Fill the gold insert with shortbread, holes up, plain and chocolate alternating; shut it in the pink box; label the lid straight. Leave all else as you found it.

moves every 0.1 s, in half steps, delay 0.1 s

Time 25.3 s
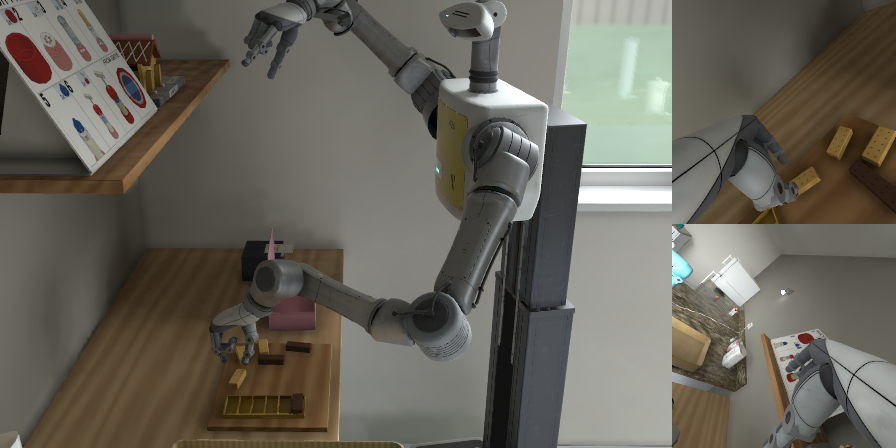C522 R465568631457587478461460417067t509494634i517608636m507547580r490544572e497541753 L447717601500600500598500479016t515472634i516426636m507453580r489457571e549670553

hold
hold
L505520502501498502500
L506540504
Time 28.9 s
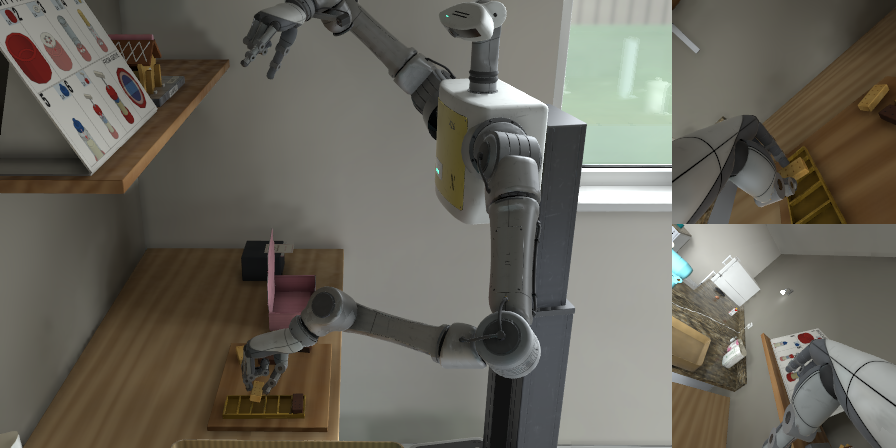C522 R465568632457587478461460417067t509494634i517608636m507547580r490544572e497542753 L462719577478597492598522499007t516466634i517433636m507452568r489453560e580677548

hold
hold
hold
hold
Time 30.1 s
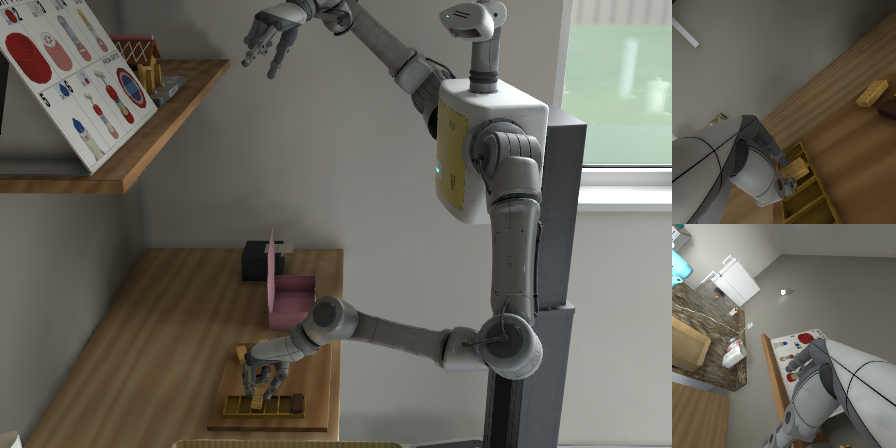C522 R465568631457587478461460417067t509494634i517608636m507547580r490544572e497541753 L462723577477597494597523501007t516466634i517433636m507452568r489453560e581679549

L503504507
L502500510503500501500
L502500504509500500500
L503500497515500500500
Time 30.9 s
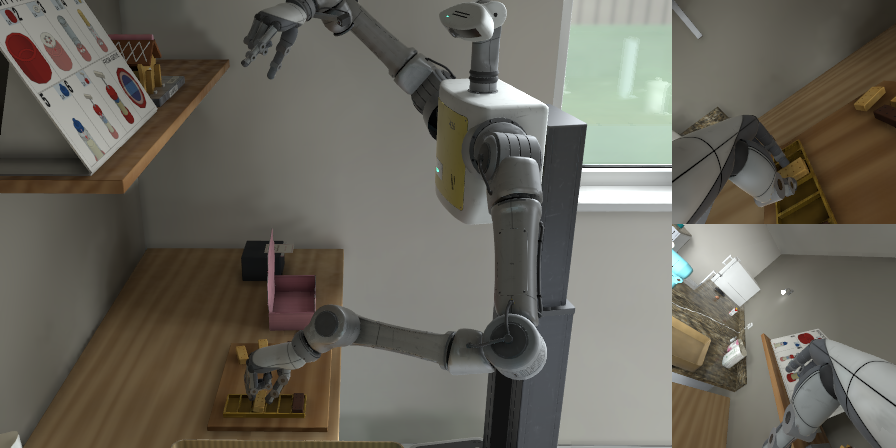C522 R465568631457587478461460417067t509494634i517608636m507547580r490544572e497541753 L464725577478598503598522503008t516466634i516433636m507452568r489453560e584679549

L498500501500500489500
Lt500501500
Lt500501500i500499500
Lt500503500i500497500
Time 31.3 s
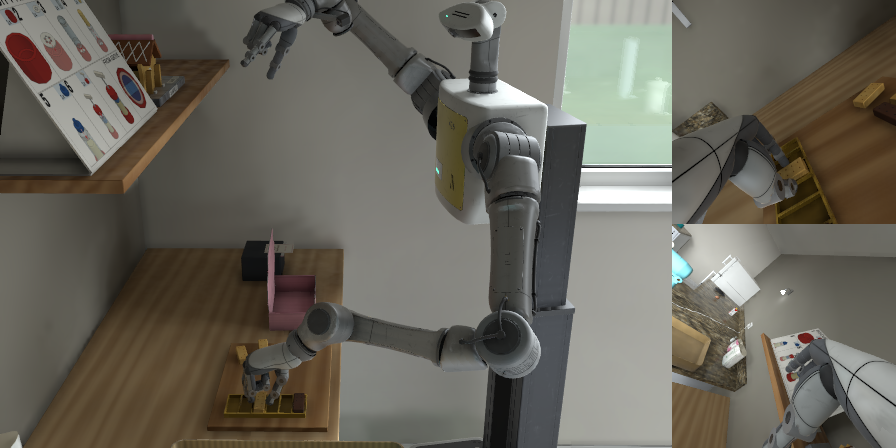C522 R465568631457587478461460417067t509494634i517608636m507547580r490544572e497541753 L463726577484599503599516503010t515468634i516431636m507452568r489453560e580676547

L502498504t499505500i500495500m500501503r500501503
Lt500504500m500501505r500503506
Lm499500507r500503507
Lm499500507r500502507
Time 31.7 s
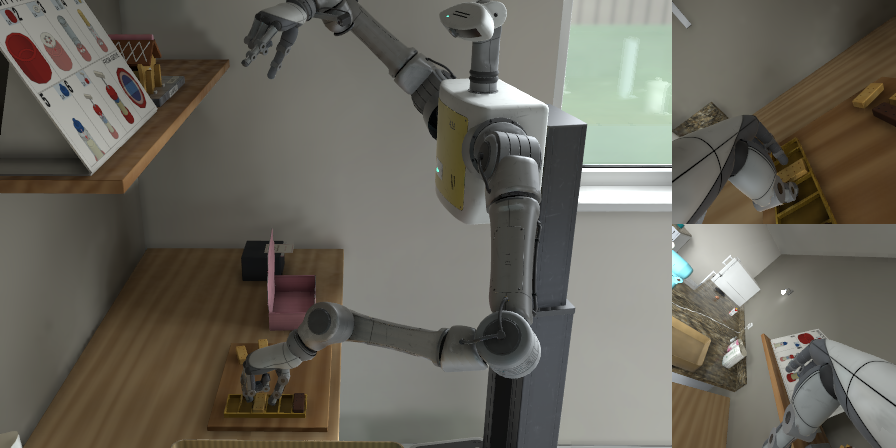C522 R465568631457587478461460417067t509494634i517608636m507547580r490544572e497541753 L463726577484599503599516503017t515473634i516426636m507453572r489455564e580677547

L502484504m500500503e494488492
L502460504m500500502r500500503
L502454525499502498500t500503500i500498499m500500502r500500502
L503468562499502494500t499506500i500494500
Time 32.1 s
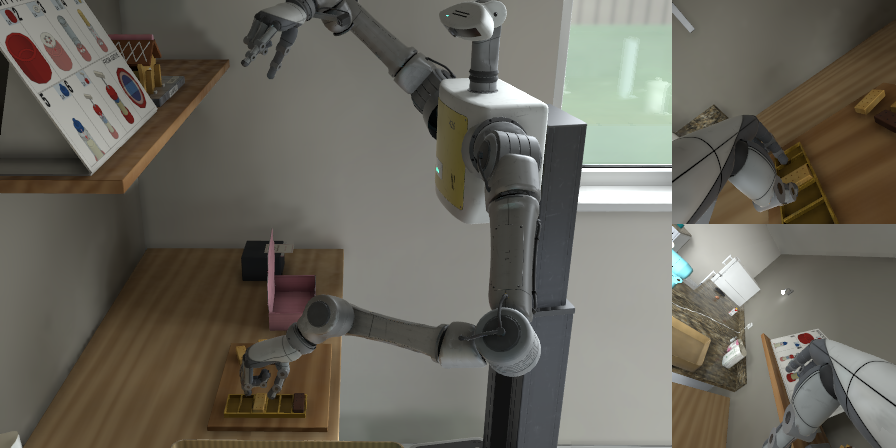C522 R465568631457587478461460417067t509494634i517608636m507547580r490544572e497541753 L463721578484599503599516503017t515473634i517426636m507453576r489457570e579674546

L504484597498502490500t499509500i500491500m500500502
L503490615497502488500t498510500i499489500m500500502
L503494621496504486500t498511500i499489500m500500502
L503496621496504486500i500492500e430528553
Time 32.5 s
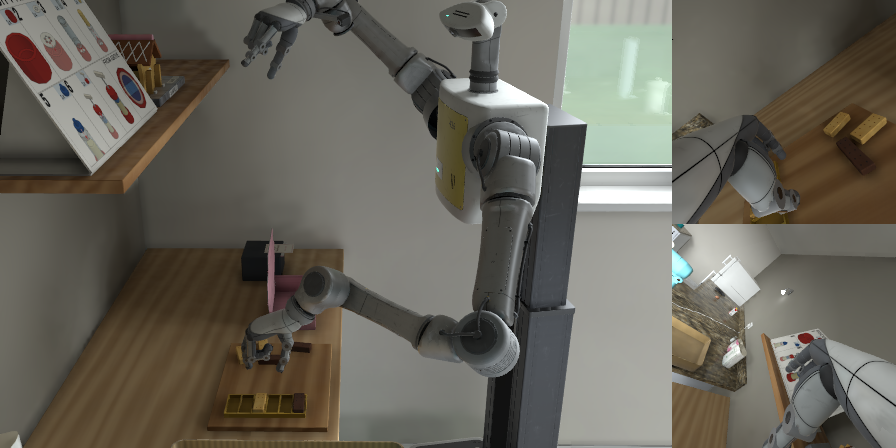C522 R465568632457587478461460417067t509494634i517608636m507547580r490544572e497541753 L464718599491600502600509501033t513483634i516415636m507453579r489457571e571678551

L504494608497504488500e435522551
L503494582499502492500e449516542
L504496553499502494500
L503498523
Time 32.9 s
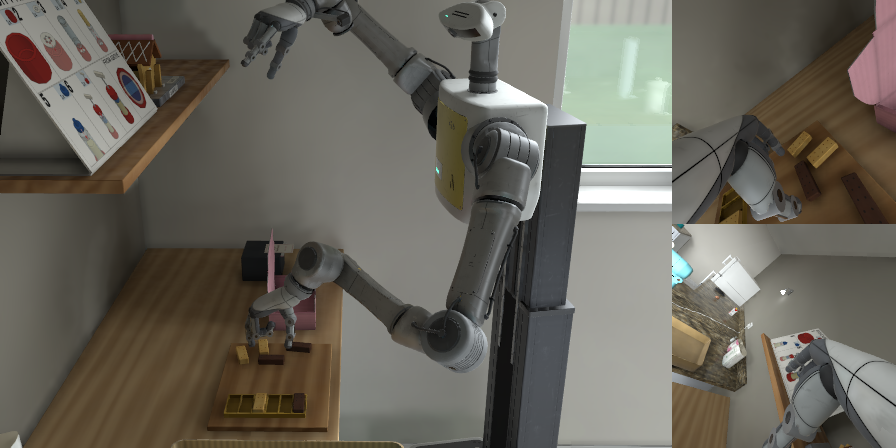C522 R465568632457587478461460417067t509494634i517608636m507547580r490544572e497541753 L465717619499600500600501499042t512489634i516409636m507453580r489457571e558684562

hold
hold
hold
hold
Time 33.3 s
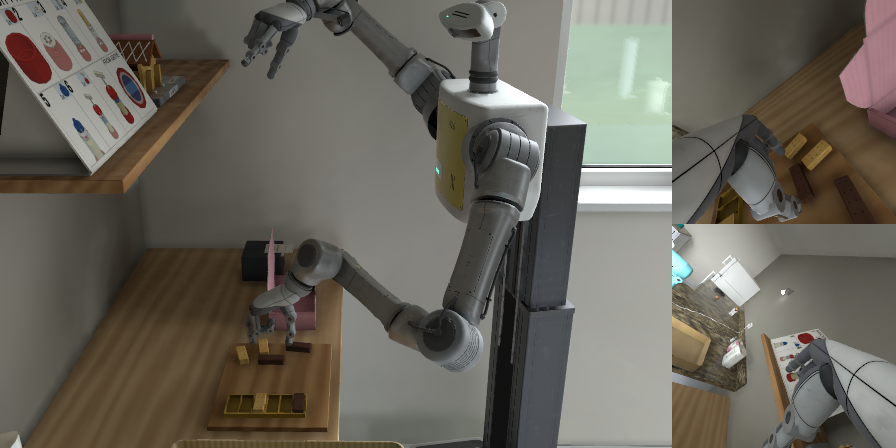C522 R465568631457587478461460417067t509494634i517608636m507547580r490544572e497541753 L465717621500600500600500498042t512489634i516409636m507453580r489457571e557684564

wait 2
L503520501
L504540500
L504546500
L503540501
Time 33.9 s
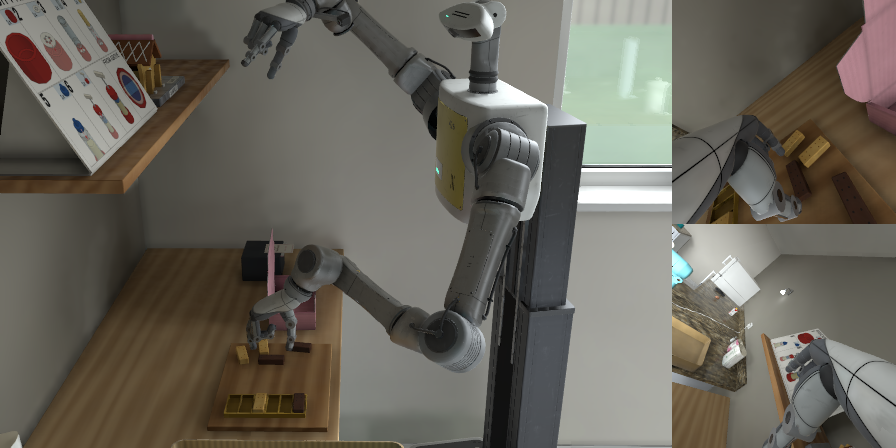C522 R465568632457587478461460417067t509494634i517608636m507547580r490544572e497541753 L465721621500600500600500498042t512489634i516409636m507453580r489457571e558685564

L501522502
hold
hold
Lt501497500i500501500
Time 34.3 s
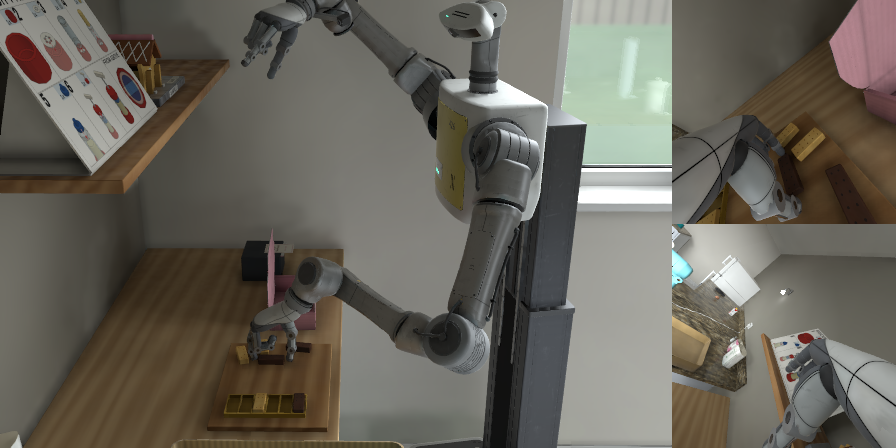C522 R465568632457587478461460417067t509494634i517608636m507547580r490544572e497541753 L465727620500600500600500498042t512489634i516409636m507453580r489457571e560687565

Lt501494500i500504500
hold
Lt501498500i500505500
Lt500503500i500500499
Lt499499500i500504500m500500499r500500499
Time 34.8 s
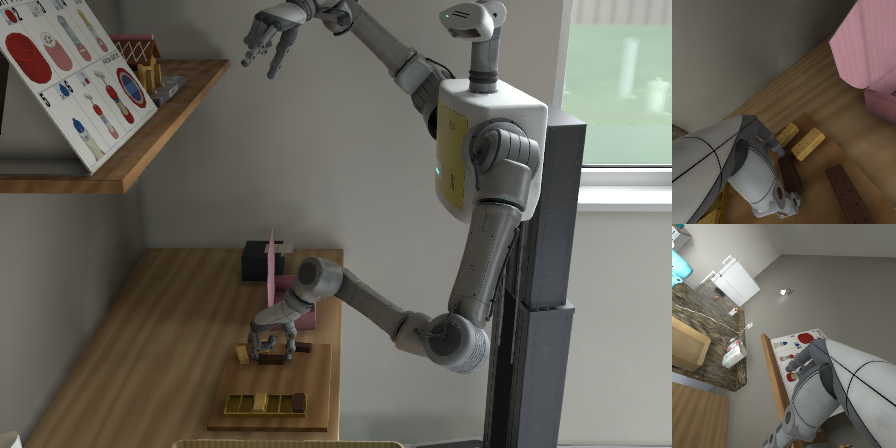C522 R465568632457587478461460417067t509494634i517608636m507547580r490544572e497541753 L465727620500600500600500498036t513485634i516412636m507453580r489457571e560687565

Lt500493499i500508499m500500497r500500497
Lt501489499i501512499m500500496
Lt500489499i501510499r500500497
Lt500488499i501511499m500500497r500500497
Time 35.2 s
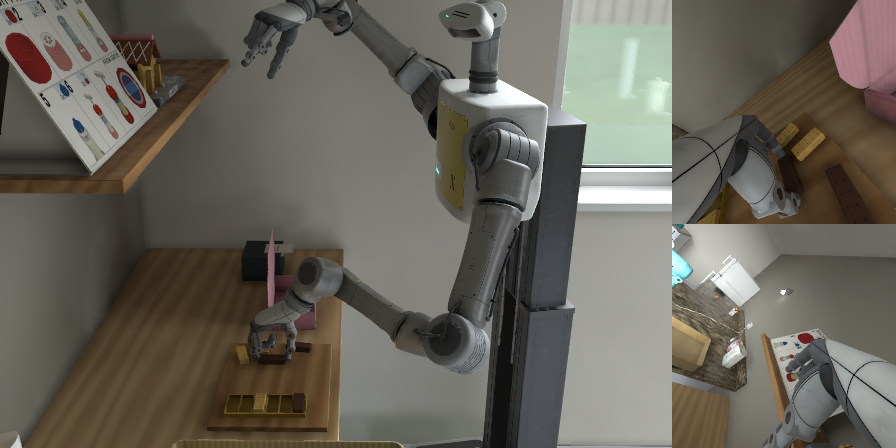C522 R465568632457587478461460417067t509494634i517608636m507547580r490544572e497541753 L465727620500600500600500498034t513484634i516415635m507453577r489457569e560687565

Lt501488499m500500497r500500497
Lt501488499m500500497r500500497
Lt501489499m500500497r500499497
L503494501t500489499i501511499m500500497r500499497
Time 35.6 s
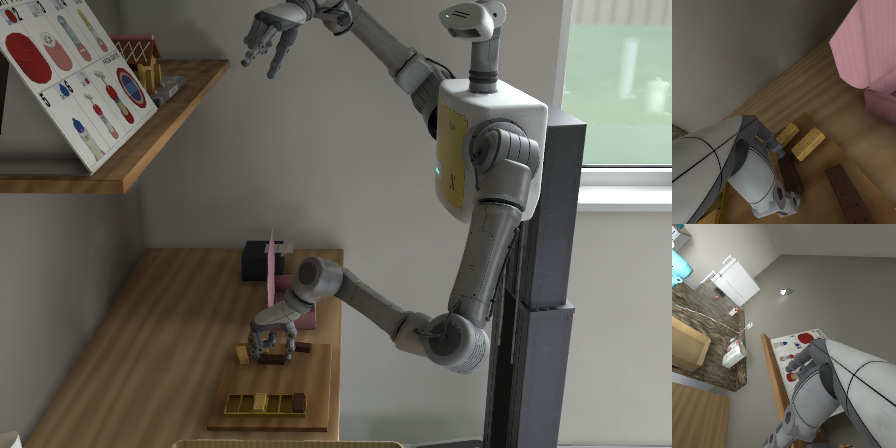C522 R465568632457587478461460417067t509494634i517608636m507547580r490544572e497541753 L465727620500600500600500498034t513484634i516415635m507453573r489457565e560687565

L503474501t500489499m500500497r500499497
L501454497500504500500t500489499m500500497r500499498
L496456482496522502500t500488499m500499497
L493470464493540503500t500488499r500498499
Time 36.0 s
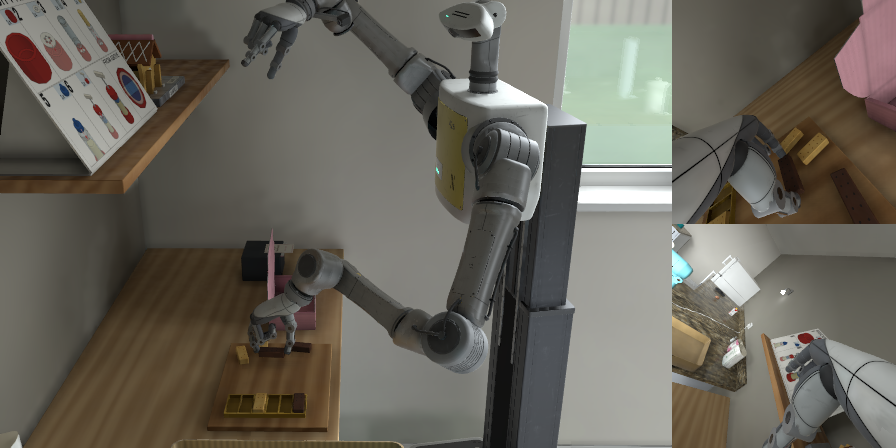C522 R465568632457587478461460417067t509494634i517608636m507547580r490544572e497541753 L465721620500600500600500495034t513484634i517415635m507453569r489455561e559686564

L491486449493554503500t500489498
L489494441491562504500t500489498
L490498439491566504500t500489499
L490498439491566504500t500489499
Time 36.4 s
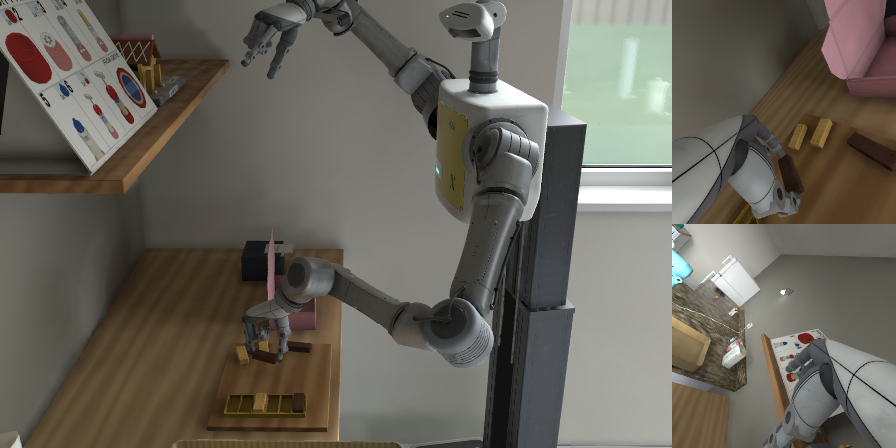C522 R465568631457587478461460417067t509494634i517608636m507547580r490544572e497541753 L463719608495600493589501455034t513484634i517415635m507452568r489453560e558672549

L488498439491566504500t500489499
L488498438491566504500t500489499
L489496435491564504500t500489499
L489496435491564504500t500489499
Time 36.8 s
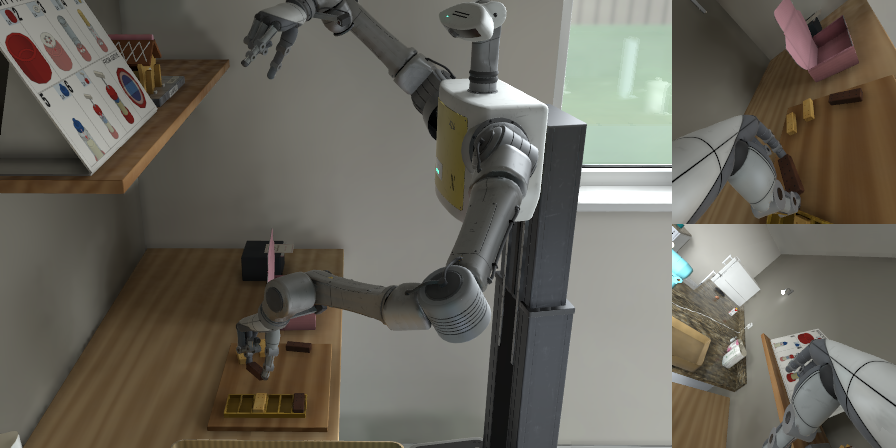C522 R465568631457587478461460417067t509494634i517608636m507547580r490544572e497541753 L460719595488599490557498418034t513484634i517415635m507452568r489453560e553650537

L489496437491566504500t500489499
L489496441491564504500t500489499
L490496454493552503500t500489499
L494496466495538502500t500489499
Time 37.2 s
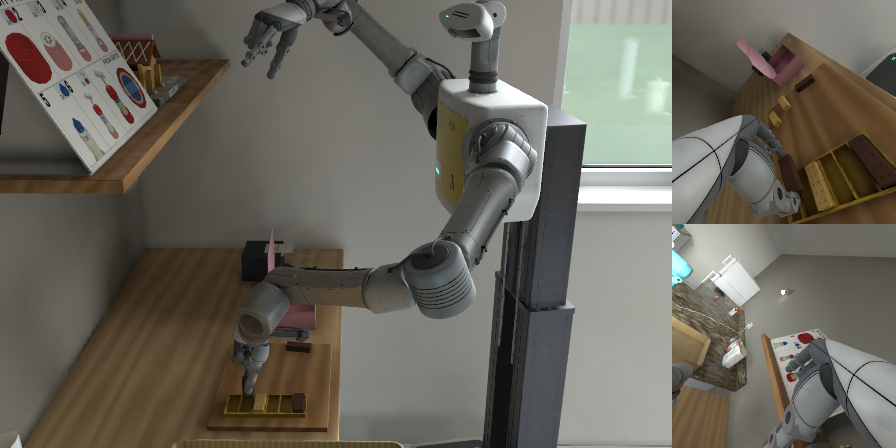C522 R465568631457587478461460417067t509494634i517608636m507547580r490544572e497541753 L457719581479597491514494401034t513484634i517415635m507452568r489453560e546638535

L498498481496520502500t500489499
Lt500489499
Lt500489499
L502496504499500498500t500489499
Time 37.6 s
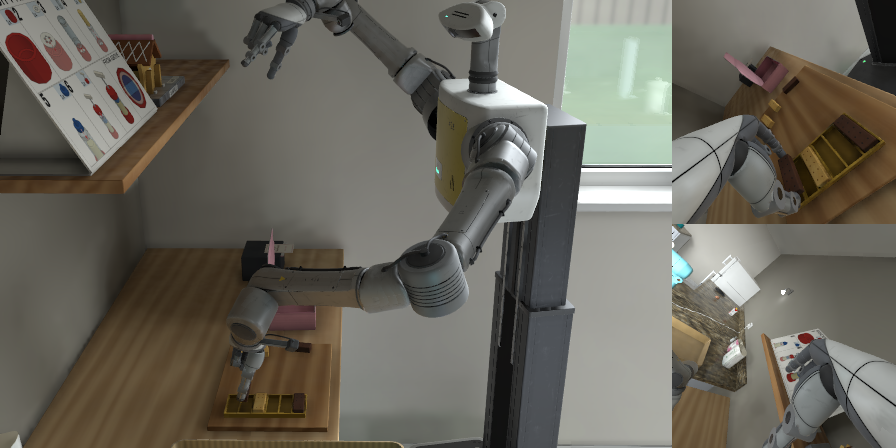C522 R465568631457587478461460417067t509494634i517608636m507547580r490544572e497541753 L456719577477597492501492400034t513484634i517415635m507452568r489453560e544638536

Lt500489499
Lt500489499
Lt500489499
Lt500489499
Lt500489499
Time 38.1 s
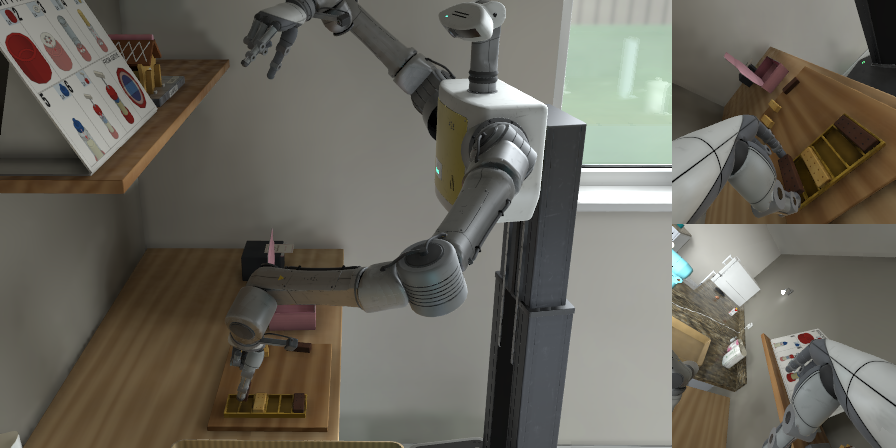C522 R465568631457587478461460417067t509494634i517608636m507547580r490544572e497541753 L456719578478597492501492400034t513484634i517415635m507452568r489453560e543638536

Lt500489499
L503500501t500489499
L504506500501500502500t500489499
L508514499502502504500t500489499
L506516499t500489499
L503516501t500489499
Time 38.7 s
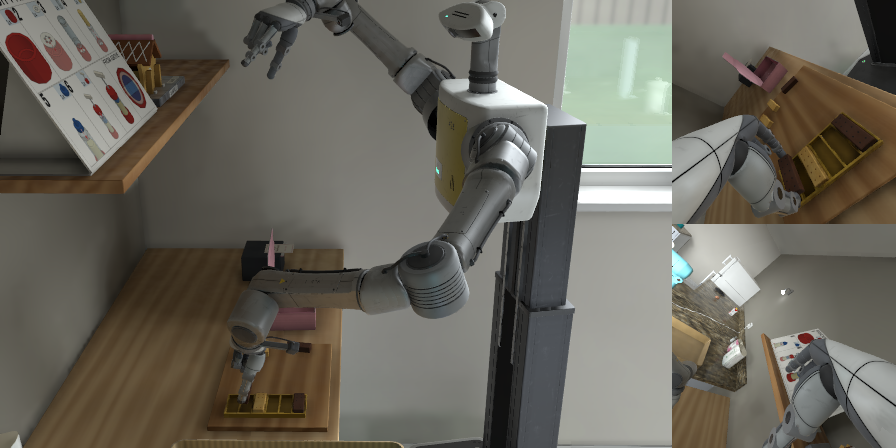C522 R465568631457587478461460417067t509494634i517608636m507547580r490544572e497541753 L456721577477597493500492400034t513484634i517415635m507452568r489453560e544639536

L503512501t500489499
L503508503t500489499
L501504508t500489499
L502500510t500489499
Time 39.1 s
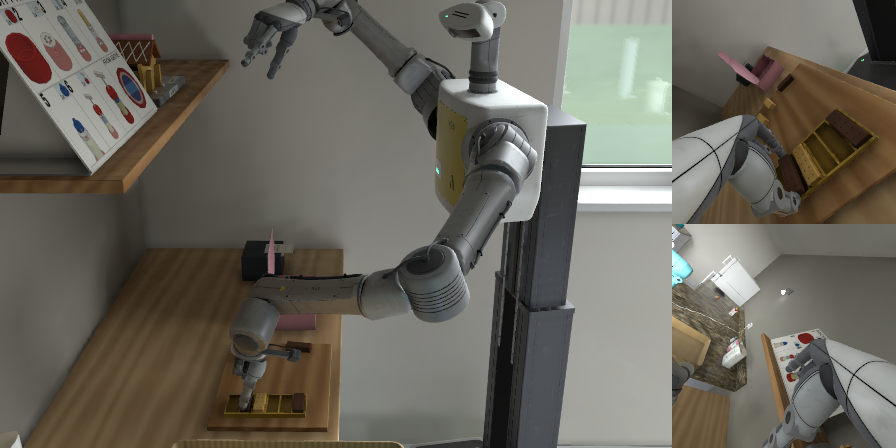C522 R465568631457587478461460417067t509494634i517608636m507547580r490544572e497541753 L456724577476597493500493400034t513484634i517415635m507452568r489453560e544641537

L502500505509500500500t500489499
L504500498515500500500t500489499
L505502498513500501500t500489499
L509500500506500499500t500491499i500508499
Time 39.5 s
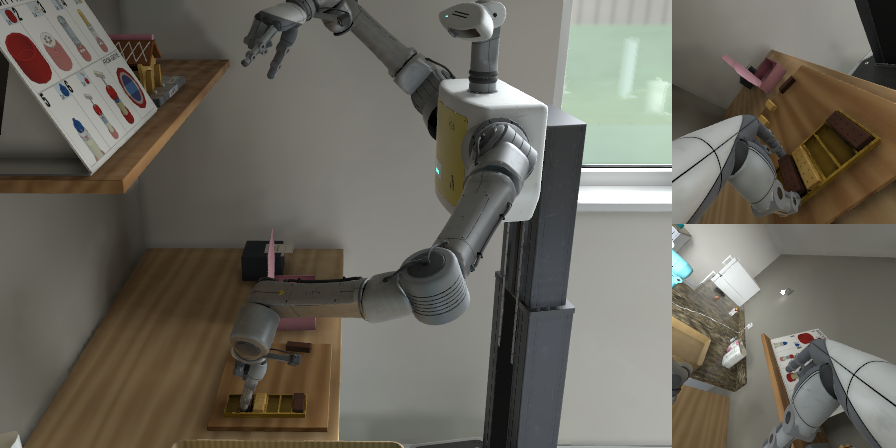C522 R465568632457587478461460417067t509494634i517608636m507547580r490544572e497541753 L457724578476597498500498400034t513484634i517415635m507452568r489453560e545642538

L505502502501500493500t500497500i500503500
L499502503501500487500t500501500i500499500
L499500503500500489500
Lt500501500i500499500
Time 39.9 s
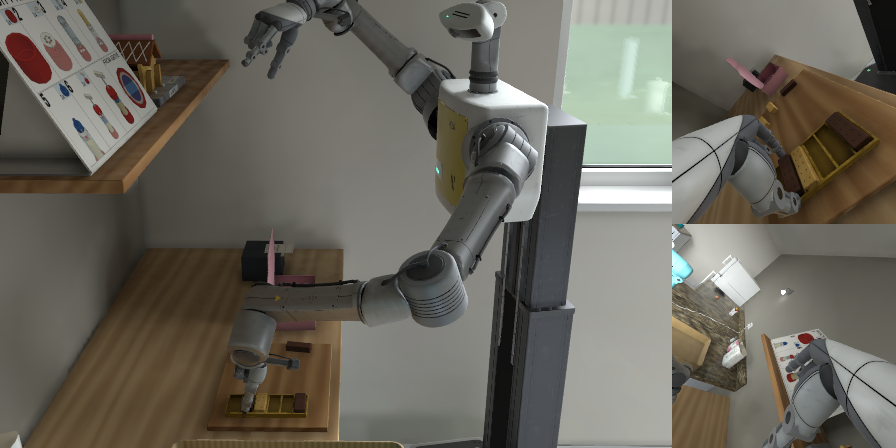C522 R465568631457587478461460417067t509494634i517608636m507547580r490544572e497541753 L457725578481598502500502400036t513485634i516414635m507452568r489453560e543643539

hold
Lt499503500i500497500
Lt499505500i500495500m500501504r500501503
Lt499504500m500501506r500501506
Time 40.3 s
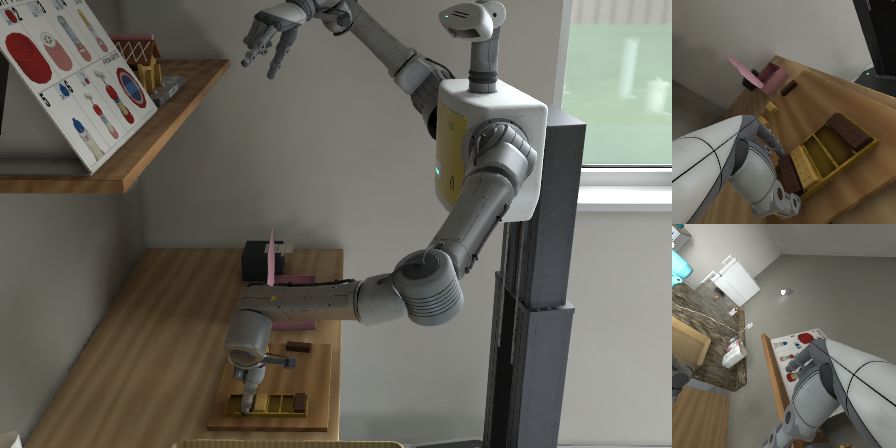C522 R465568631457587478461460417067t509494634i517608636m507547580r490544572e497541753 L457726578483599501500501400038t512487634i516412635m507452568r489453560e543643539

L499494503m500500506r500501506
L500476504m500500507r500501506
L501458508500498500500m500500506r500502505e497478493
L497460532500494496500e487478499
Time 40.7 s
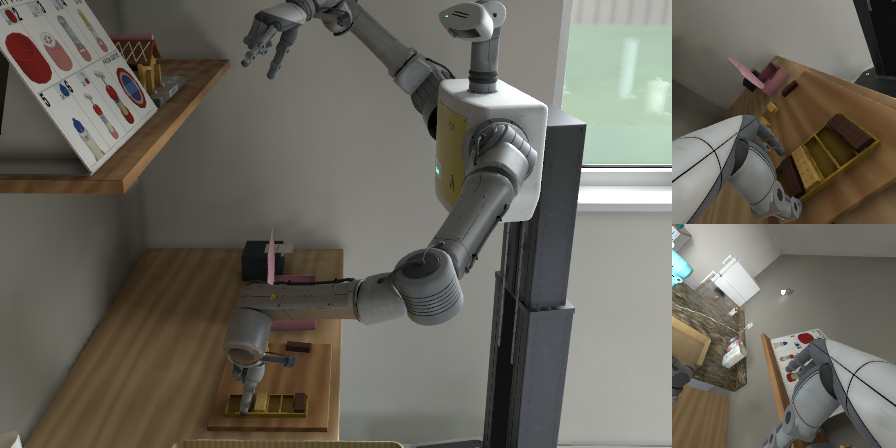C522 R465568631457587478461460417067t509494634i517608636m507547580r490544572e497541753 L457724578483599501500501400044t512491634i516408635m507452575r489455567e543642539

L490474561499490494500m500500502r500501502e474490511
L483486589500488491500e462502523
L479492601500484491500m500500501
L478496608500484491500
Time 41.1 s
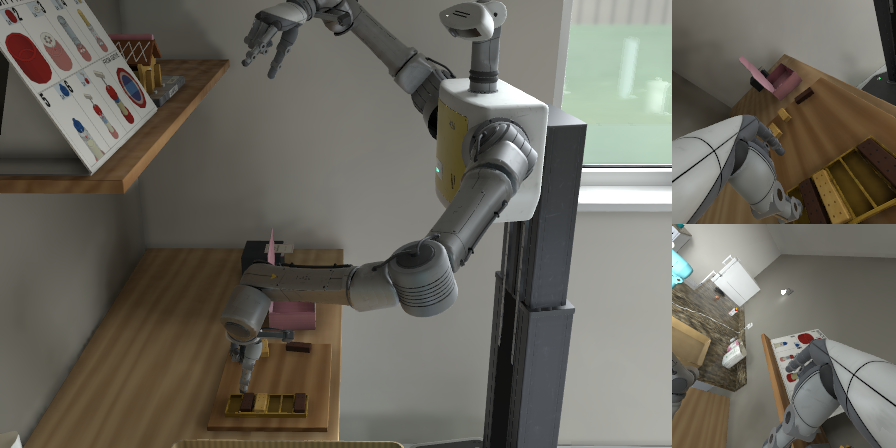C522 R465568631457587478461460417067t509494634i517608636m507547580r490544572e497541753 L455718589487599500507501400044t512491634i516408635m507453580r489457571e539639540

L480496607502484490500
L482496607501482488500
L481494600500484491500e449508547
L485496583501488493500e459504540
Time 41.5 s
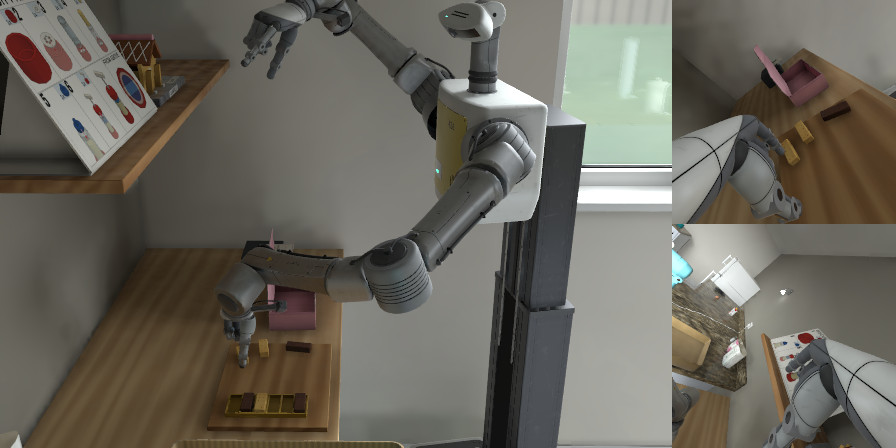C522 R465568631457587478461460417067t509494634i517608636m507547580r490544572e497541753 L450718612496600500520500402044t512491634i516408635m507453580r489457571e529642548

L489496559500490496500
L496498530
L502498510
hold
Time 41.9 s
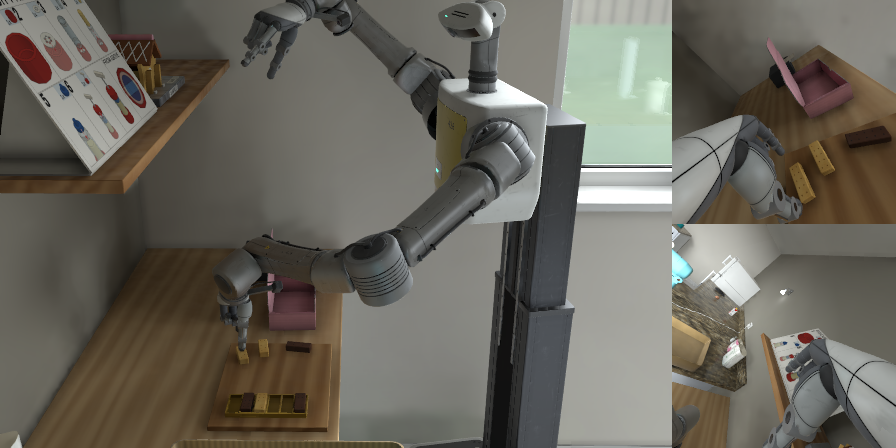C522 R465568632457587478461460417067t509494634i517608636m507547580r490544572e497541753 L448717625500600499527499404044t512491634i516408635m507453580r489457571e522643554

hold
hold
hold
hold
L503518501
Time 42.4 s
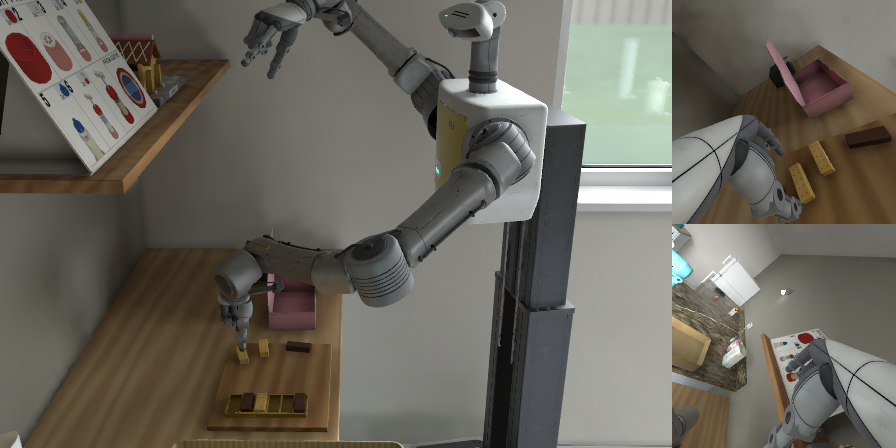C522 R465568632457587478461460417067t509494634i517608636m507547580r490544572e497541753 L448717625500600500527500404044t512491634i516408635m507453580r489457571e522643554

L503540501
L501546502
L501538502
L503522501500500500500
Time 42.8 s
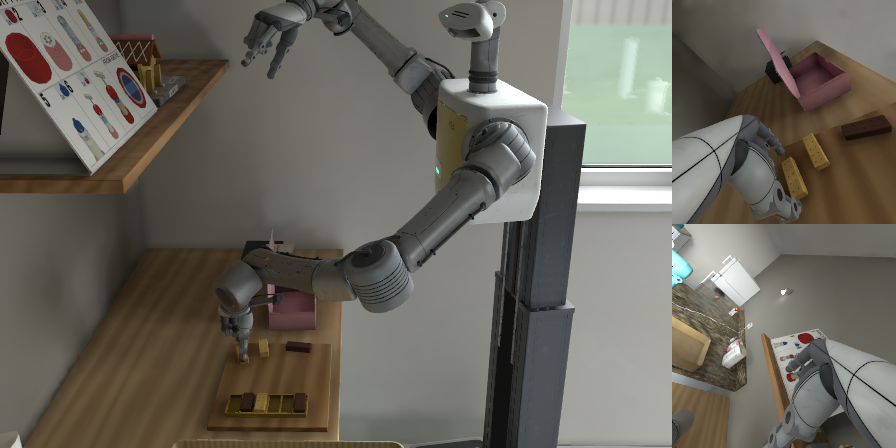C522 R465568632457587478461460417067t509494634i517608636m507547580r490544572e497541753 L448725625500600500527500404044t512491634i516408635m507453580r489457571e522647557

hold
hold
Lt500502499i500502500
Lt500498500i500505500
Lt501495500i500505500
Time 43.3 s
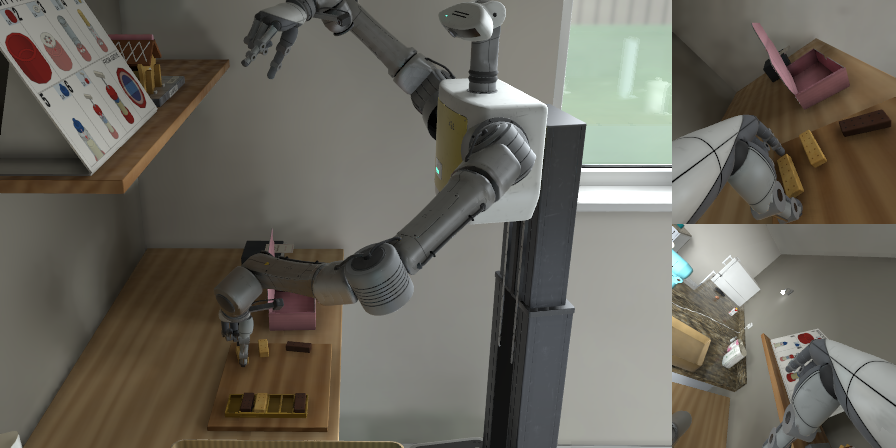C522 R465568632457587478461460417067t509494634i517608636m507547580r490544572e497541753 L448727625500600500526500404044t512492634i516409635m507453580r489457571e523648557

Lt502491500i500505500
Lt500501500i500502500
Lt500497500i501507500m500500498r500500499
Lt500493499i501511499m500500496r500500497
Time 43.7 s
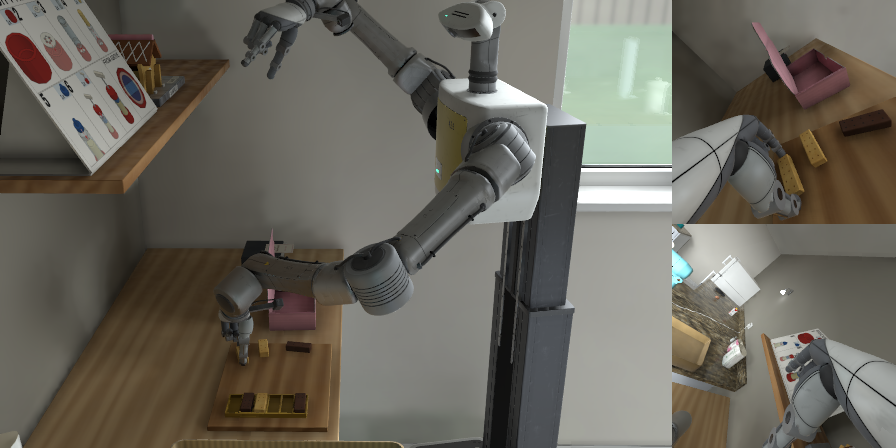C522 R465568632457587478461460417067t509494634i517608636m507547580r490544572e497541753 L448727625500600500526500404038t512487634i516414635m507453580r489457571e523648557

Lt500490499i501511499
Lt500488499i500511498m500500497r500500497
Lt500488499i500512498m500500497r500500497
Lt501488499m500500497r500500497
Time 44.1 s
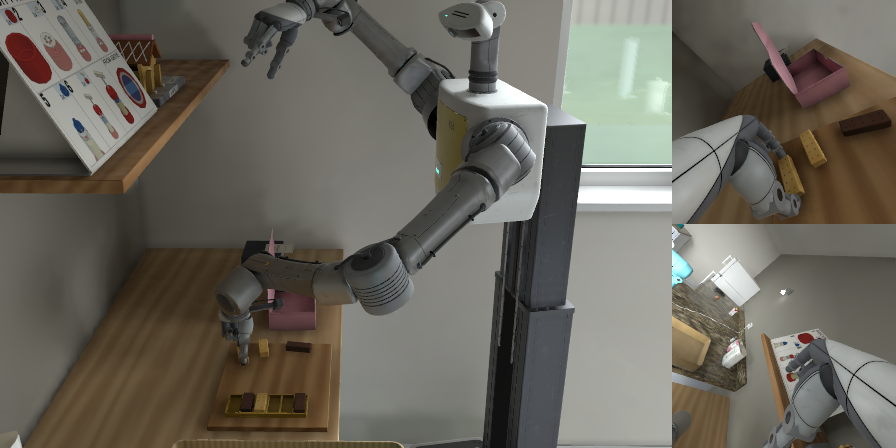C522 R465568632457587478461460417067t509494634i517608636m507547580r490544572e497541753 L448727625500600500526500404035t513486634i516417635m507453576r489457568e523648557

Lt500488499m500500497r500500497
Lt500488499m500500497r500499497
L501494502t500488499m500500497r500499497
L501476502t500488499m500500497r500499497
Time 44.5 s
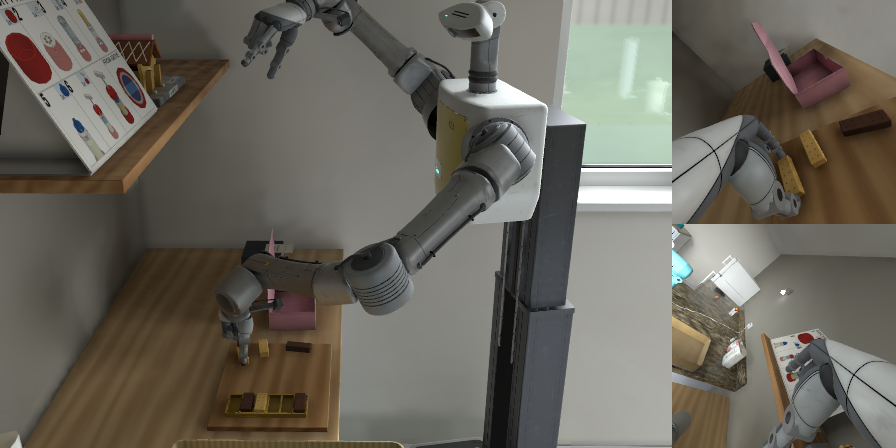C522 R465568632457587478461460417067t509494634i517608636m507547580r490544572e497541753 L448727625500600500526500404035t513486634i516418635m507453572r489456563e523648557

L503456497t500488499i502511499m500500497r500499498
L505456476499504503500t500488499m500499498
L507468451496510506500t500488499r500498499
L510482423494514511500t500488499m500499499e521480469
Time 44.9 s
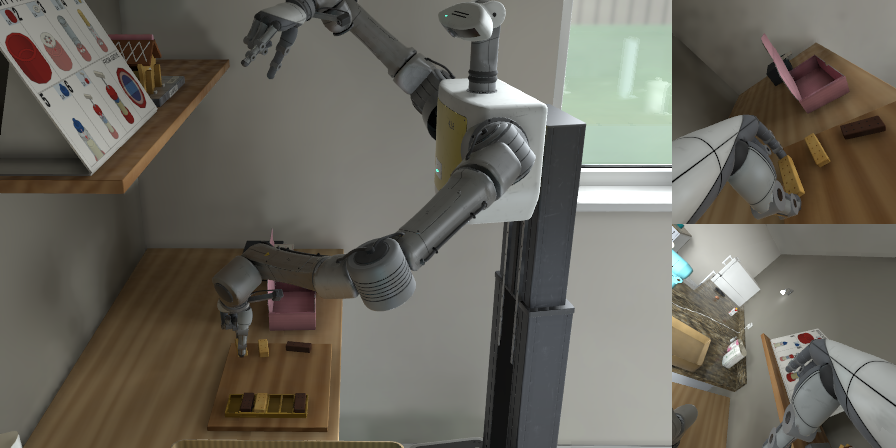C522 R465568632457587478461460417067t509494634i517608636m507547580r490544572e497541753 L448720622499600499524500403035t513486634i517418635m507452568r489455561e523645554

L509494402493516514500t500488499e530482465
L510500390493518514500t500488499e531484467
L511500392492520512500t500488499
L509498393490520513500t500488499
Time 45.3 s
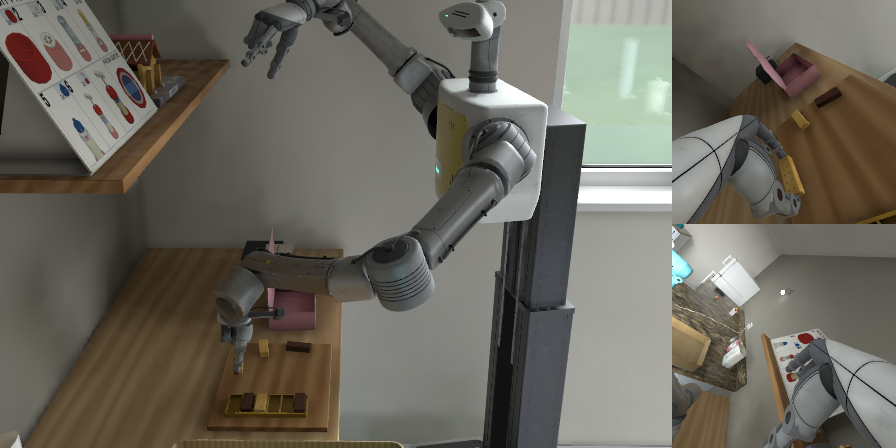C522 R465568631457587478461460417067t509494634i517608636m507547580r490544572e497541753 L449719600488599495512497401036t513486634i517418636m507451567r489453560e531640546

L509498397490518513500t500488499
L507498418493514510500t500488499
L506500445496510506500t500488499
L503498472t500488499
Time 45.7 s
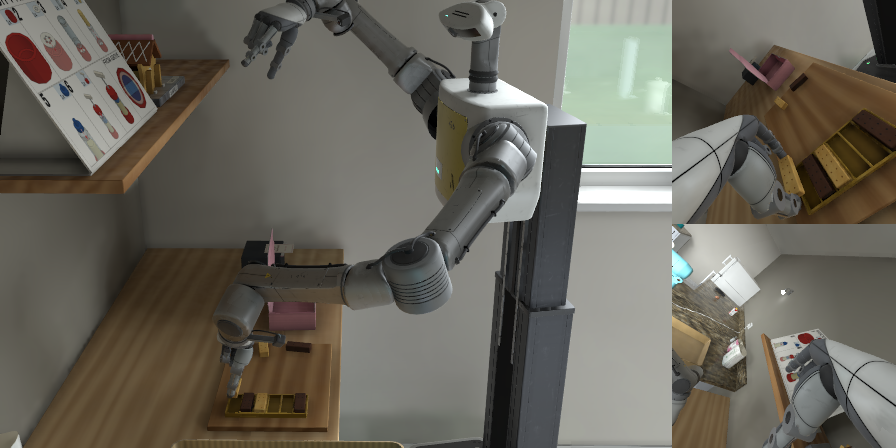C522 R465568631457587478461460417067t509494634i517608636m507547580r490544572e497541753 L450719579479597493500492400036t513486634i517418636m507451567r489453560e538638540

Lt500488499
L501496502498500501500t500488499
Lt500488499
Lt500488499
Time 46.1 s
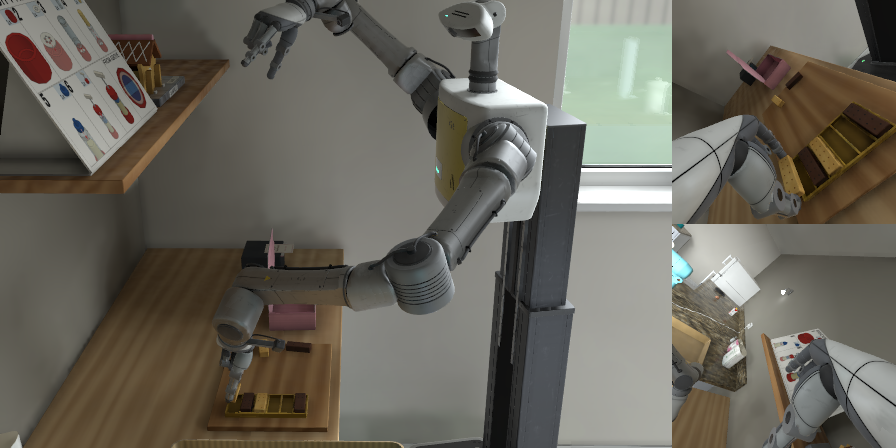C522 R465568632457587478461460417067t509494634i517608636m507547580r490544572e497541753 L450719577477597492499492400036t513486634i517418636m507451567r489453560e539638540

L503498503t500488499
Lt500488499
Lt500488499
Lt500488499
Lt500488499
L502498504t500488499
L502506504501498502500t500488499
L502514505t500488499
